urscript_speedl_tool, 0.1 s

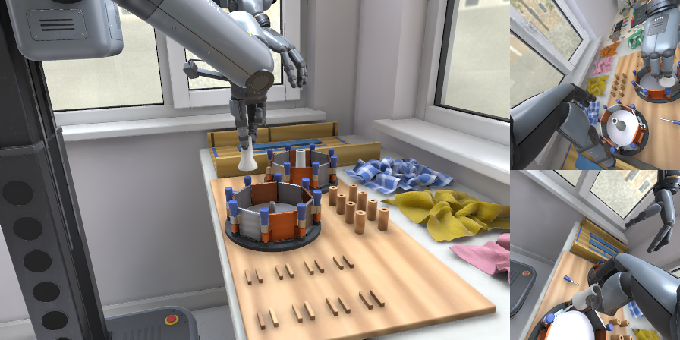R -26 186 708, 0 100 4, 10 -4 99, 15, tips 17 32 123, 25 64 125, 6 62 124, -13 41 58. L 51 93 922, 1 100 0, -81 1 59, 96, tips 17 13 122, 29 -106 123, 6 -107 125, -18 -107 121. Base. Camera 368, -1 34 94, 100 4 0

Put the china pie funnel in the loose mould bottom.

speedl(in_tool([-0.143, -0.155, 0.027, 0.00, 0.00, 0.00]), a=5) # right
rq_move(253) # right
set_thumb([0.000, 0.000, 0.000]) # right
set_index([0.000, 0.000, 0.000]) # right
set_middle([0.000, 0.000, 0.000]) # right
set_ring([0.000, 0.000, 0.000]) # right
speedl(in_tool([0.000, 0.000, 0.000, 0.00, 0.00, 0.00]), a=5) # left
rq_move(0) # left
set_thumb([0.000, 0.000, 0.000]) # left
set_index([0.000, 0.000, 0.000]) # left
set_middle([0.000, 0.000, 0.000]) # left
set_ring([0.000, 0.000, 0.000]) # left
set_base([0.000, 0.000, 0.00])
